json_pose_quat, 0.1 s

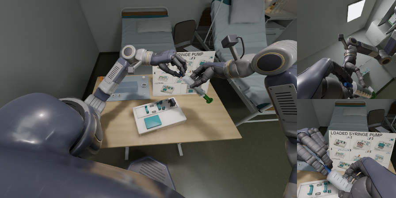R 475 5 1169, -31 47 -82, 93 31 -17, 25, tips 15 25 124, 20 65 125, 4 65 125, -12 63 122, -28 62 109. L 466 62 1205, 8 -82 -57, -8 56 -82, 6, tips 14 -34 124, 23 -55 126, 6 -56 125, -10 -43 56, -22 -42 51. Base. Head 26 54. Camera 100 33 1495, 52 26 -81, 44 -90 0
{"right": {"position": [0.475, 0.005, 1.169], "rotation": [0.280, -0.579, -0.760, -0.098], "gripper": 0.025, "thumb": [0.015, 0.025, 0.124], "index": [0.020, 0.065, 0.125], "middle": [0.004, 0.065, 0.125], "ring": [-0.012, 0.063, 0.122], "little": [-0.028, 0.062, 0.109]}, "left": {"position": [0.466, 0.062, 1.205], "rotation": [0.014, -0.055, 0.883, -0.465], "gripper": 0.006, "thumb": [0.014, -0.034, 0.124], "index": [0.023, -0.055, 0.126], "middle": [0.006, -0.056, 0.125], "ring": [-0.010, -0.043, 0.056], "little": [-0.022, -0.042, 0.051]}, "base": [0.000, 0.000, 0.000], "head": [0.458, 0.944]}

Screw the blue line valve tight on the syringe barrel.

{"right": {"position": [0.474, 0.005, 1.169], "rotation": [0.279, -0.579, -0.760, -0.098], "gripper": 0.010, "thumb": [0.015, 0.052, 0.115], "index": [0.020, 0.051, 0.121], "middle": [0.005, 0.057, 0.122], "ring": [-0.012, 0.058, 0.120]}, "left": {"gripper": 0.010, "thumb": [0.014, -0.032, 0.124], "index": [0.023, -0.058, 0.126], "middle": [0.006, -0.058, 0.125], "ring": [-0.011, -0.043, 0.056]}}
